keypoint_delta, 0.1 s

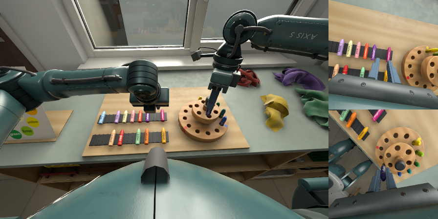R 154 291 282, -6 98 -18, 41 18 89, 14. L -39 338 313, 3 89 45, 100 -2 -2, 21. Base. Head -3 49. Camera 467, 0 75 66, 100 0 0

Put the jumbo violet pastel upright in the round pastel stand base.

R529505476505507527506500516 L485510526498515466498515465 B500500500
